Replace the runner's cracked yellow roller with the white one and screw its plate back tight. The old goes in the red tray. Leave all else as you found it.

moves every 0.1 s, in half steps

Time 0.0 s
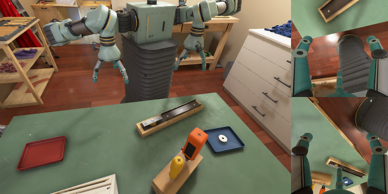C541 R460590391500600500587500550142t500418647i571541647m429541647e399553417 L556585418500600500413500450142t500582647i571459647m429459647e607524466

R501496502 L502498504
hold
hold
R502498504
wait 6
R499492503 L499492503
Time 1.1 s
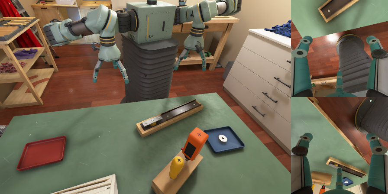C541 R460590391500600500587500550142t500418647i571541647m429541647e399553417 L556585418500600500413500450142t500582647i571459647m429459647e607524466

R499480503e502484499 L499480503e497484497
R501462502e501466497 L499462503e497466497
R502444504e503450497 L502444504e497450499
R502436504e505448496 L502438504e497446499
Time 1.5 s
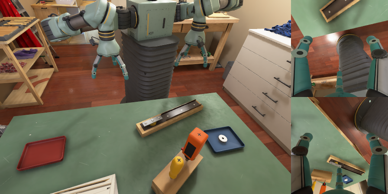C541 R460583391500600500587500550142t500418647i571541647m429541647e399548417 L556578418500600500413500450142t500582647i571459647m429459647e606518467

R502440504e505448496 L502442504e497448499
R501444502e503450497 L501444502e497450497
R501448502e503450497 L501448502e497454497
R502452504e501454497 L501452502e498458496
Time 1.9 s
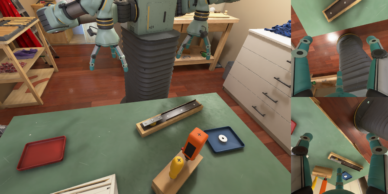C541 R460573391500600500587500550142t500418647i571541647m429541647e399539416 L556568418500600500413500450142t500582647i571459647m429459647e606509467

R502462504e500458500 L502464504e500464496
hold
hold
hold
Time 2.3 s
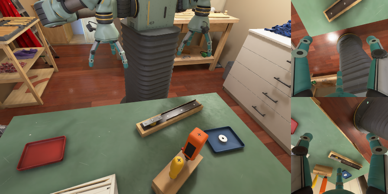C541 R460570391500600500587500550142t500418647i571541647m429541647e399533417 L556566418500600500413500450142t500582647i571459647m429459647e607504466

hold
hold
hold
L500496504 B501499501
B505493504
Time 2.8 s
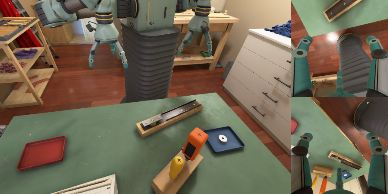C541 R460570391500600500587500550142t500418647i571541647m429541647e399533417 L556565418500600500413500450142t500582647i571459647m429459647e607504466

B513483509
B522471514
B529462519
B535454523
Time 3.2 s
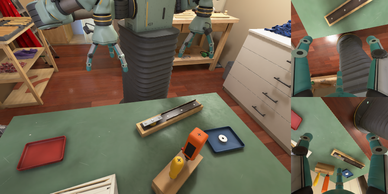C541 R461569379500600500585500553142t500418647i571541647m429541647e398533401 L555565409500600500415500447142t500582647i571459647m429459647e603504458

B539449526
B541447528
B541448528
B538451526
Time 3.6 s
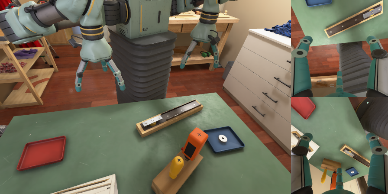C541 R461570350500600501581500559142t500418647i571541647m429541647e397533368 L552565387500600500419500441142t500582647i571459647m429459647e598504441

R503494507 B534456523
B527464519
B520474514
B511485508
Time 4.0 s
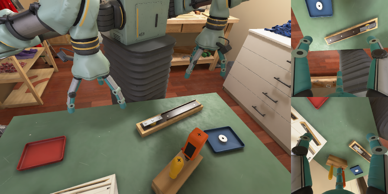C541 R463571329500600501577499564142t500418647i571541647m429541647e399533345 L553566371500600501423500436142t500582647i571459647m429459647e595504430

hold
hold
hold
hold
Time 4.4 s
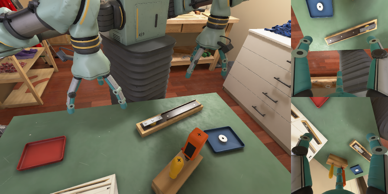C541 R464569330500600500577500564142t500418647i571541647m429541647e399533343 L553565372500600500423500436142t500582647i571459647m429459647e595504429

hold
hold
hold
hold
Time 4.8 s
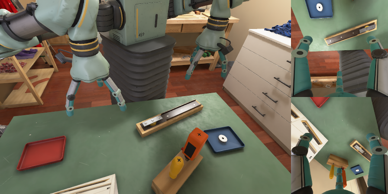C541 R463570328500600501577500564142t500418647i571541647m429541647e399533343 L553566371500600500423500436142t500582647i571459647m429459647e595504428

hold
hold
hold
hold
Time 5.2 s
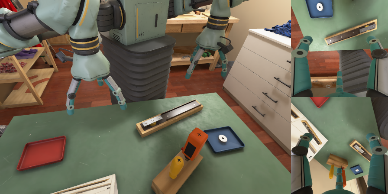C541 R464570329500600500577500564142t500418647i571541647m429541647e399533343 L553565371500600500423500436142t500582647i571459647m429459647e595504428

R518496497500488500500t500507500i494496500m506496500 Lt500492500i493504500m507504500
R539494490500474500500t500512500i490494500m510494500 Lt500488500i489506500m511506500
R570494482500456500500t500511500i490494500m510494500 Lt500489500i490506500m510506500
R591494474500442500500t500509499i491495499m509495499 Lt500491500i491505500m509505500
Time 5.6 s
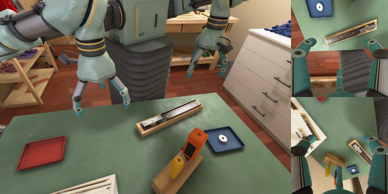C541 R469570327500600501568499574126t500429647i562535647m438535647e404533339 L553565371500600500423500436126t500571647i561465647m439465647e595504428

R607492467498432501500t500506500i491495500m509495500 Lt500494500i490506500m510506500
R611492465497428499500t500505500i490495500m510495500 Lt500495500i490506500m510506500
R614492466497428499500t500506500i490494500m510494500 Lt500495500i491506500m509505500
R612492467499428498500t500507500i490494500m510494500 Lt500493500i490506500m510506500
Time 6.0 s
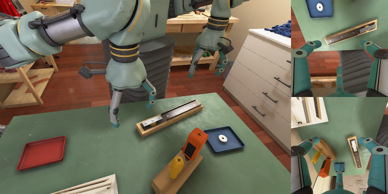C541 R489569320500600500531500595105t500436647i551529647m449529647e423531332 L553565371500600500423500436104t500564647i551471647m449471647e595504428

R612490467499428498500t500508500i490494500m510494500 Lt500492500i490506500m510506500
R612490467499428498500t500508500i490494500m510494500 Lt500492500i492504500m508505500
R612490467497428499500t500508500i491495500m509495500 Lt500492500m504502500
R611492465497428499500t500508500i496498500m504498500 Lt500492500m502501500
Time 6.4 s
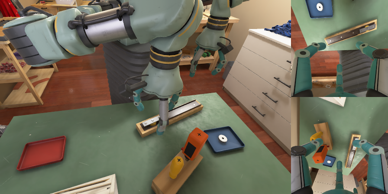C541 R509568314500600501486499599081t500446647i539523647m461523647e443526328 L553565371500600500423500436083t500554647i541476647m459476647e595504428

R611492465497428499500t500509500i497498500m503498500 Lt500492500
R612494467497428499500t500510500 Lt500496499i490506498m510506498
R605506470497432499500t500506499i490494498m510494498 Lt500498500i499501500m501501500
R589518474499442498500t500502500i499500500m501500500 Lt500493499i493504499m507504499
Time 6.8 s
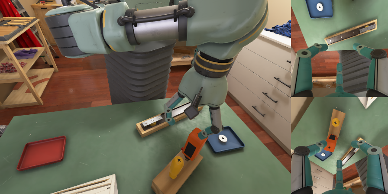C541 R529568307500600500445500583068t500457647i536520647m464520647e463521330 L553565371500600500423500436070t500548646i535479646m464479646e595504428

R558528483499462498500t500502500 Lt500499500i504498500m496497500
R527530493499480498500 Lm497498500
R506524500 Lt500502500
R502516504
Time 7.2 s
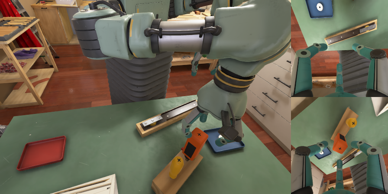C541 R537573304500600500431500572067t500458647i536521647m464521647e471523331 L553565371500600500423500436074t500546646i538478646m461478646e594504428

R501510502
R502504504498500501500
hold
R500498504
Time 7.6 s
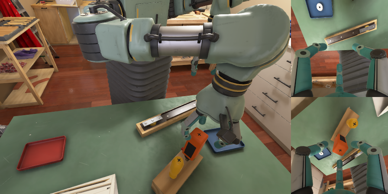C541 R537575304500600500431500572067t500458647i536521647m464521647e472524331 L553565371500600500423500436075t500546646i539478646m461477646e594504428

R500498504500500500500
hold
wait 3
R500494506 L500496506
hold
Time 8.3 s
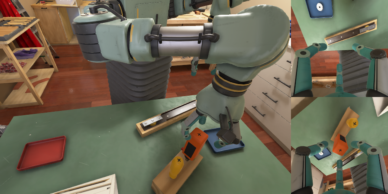C541 R537575305500600500431500572067t500458647i536521647m464521647e472524331 L553565371500600500423500436075t500546646i539478646m461477646e595504428

R499494507
L500496504
hold
hold
R500508511
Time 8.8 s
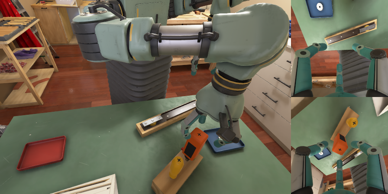C541 R537575305500600500431500572067t500458647i536521647m464521647e471524331 L553565372500600500423500436075t500546646i539478646m461477646e595504428

R501522519500502500500
R499540520
R499554513
R499570507
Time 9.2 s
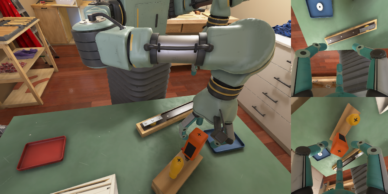C541 R537581307500600500431500573067t500458647i536521647m464521647e470528330 L553565372500600500423500436075t500546646i539478646m461477646e595503428

R500584504
R501586502
R501578502e506558504
R499560503e506548504
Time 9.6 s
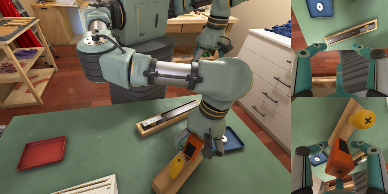C541 R537596307500600500431500573067t500458647i536521647m464521647e470538330 L553565372500600500423500436075t500546646i539478646m461477646e595504428

R500542504e504536505
R500520504e506520504
hold
hold
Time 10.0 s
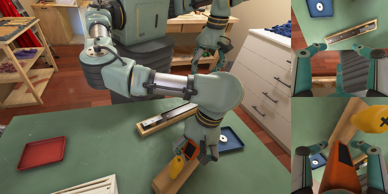C541 R537602307500600500431500573067t500458647i536521647m464521647e470543330 L553565372500600500423500436075t500546646i539478646m461477646e595503428

Rt500504500i496498500m504498500
Rt500505500i496497500m504497500
Rt500505500i496497500m504497500
Rt500505500i495497500m505497500
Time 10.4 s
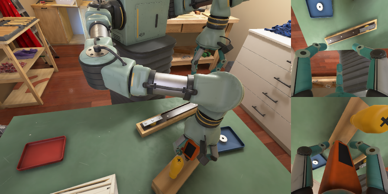C541 R537602307500600500431500573059t500463647i533519647m467519647e470543330 L553565372500600500423500436075t500546646i539478646m461477646e595504428

Rt500505500i495497500m505497500
Rt500505500i495497500m505497500
Rt500505500i495497500m505497500
Rt500505500i495497500m505497500
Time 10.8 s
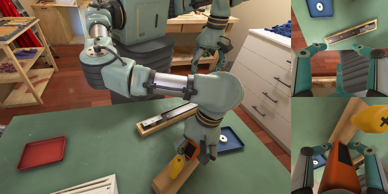C541 R537602307500600500431500573048t500469647i528516647m472516647e470543330 L553565372500600500423500436075t500546646i539478646m461477646e595504428

Rt500505500i499500500m501500500
Rt500505498i492496497m508496497
Rt500514494i479489490m521489490
Rt500523489i468482482m532482482
Rt500525488i466481480m534481480
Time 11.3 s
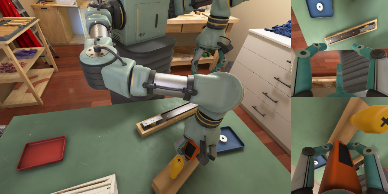C541 R537602307500600500431500573042t500473646i526514646m474514646e470543330 L553565371500600500423500436075t500546646i539478646m461477646e595504428

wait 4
R499494503
hold
hold
R499466503 L500490500494492502500
R499436503 L498486496490482506500
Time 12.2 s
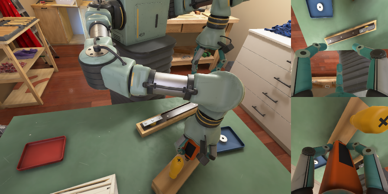C541 R537600307500600500431500573041t500473645i526514646m474514646e470542330 L553564371499600499425499434075t500546646i539478646m461477646e595504428

R502402504 L496504491482464514500
R500390506i467483481m534483481 L495530487475452523500
R500394515500506500500 L496548484471444534500
R495412530500516500500 L496550484467444541500
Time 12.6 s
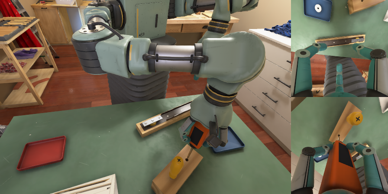C541 R537582308500600500433500574041t500473645i526514646m474514646e470531330 L552570368487597482449478417075t500546646i539478646m461477646e602513432

R487444559500536500500 L495544487467448550500
R482472587500554500500 L495538493467452557500
R476492609500566500500 L495534504469456562500
R473500619501572502500 L496536517471456561500
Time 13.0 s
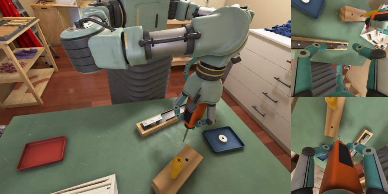C541 R534578323500600499460501592041t500473645i526514646m474514646e465530329 L550577365464583457487450414075t500546646i539478646m461477646e613536444

R472504622501576502500 L495542536476456562500
R475504623500576500500i466484480m534484480 L495548552479454558500
R475506623502576499500 L494554565484454556500
R474504621502576499500 L493558572488454555500
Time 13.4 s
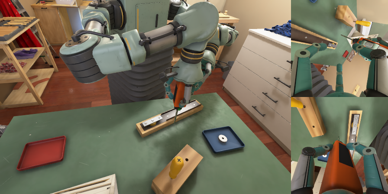C541 R529579344500600499506501600041t500473645i526514646m474514646e462537329 L549585374454561436530443424075t500546646i539478646m461477646e617561464

R474506616503574501500e521526504 L488558570490456554500
R475504608503568501500e524518505 L483556559493462551500
R479502586501554502500e520506502 L478542531494472539500
R484500563502540499500e522508506 L476526505495482526500
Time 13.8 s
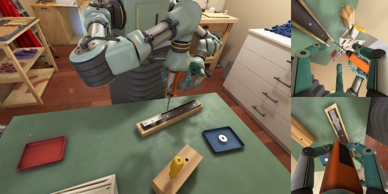C541 R525580362500600499544501590041t500473645i526514646m474514646e466541329 L547594382454545423561453436075t500546646i539478646m461477646e611582485

R492502533502522499500e515506505 L480512493497492514500
R497498514502510499500e504504500
hold
L498498501
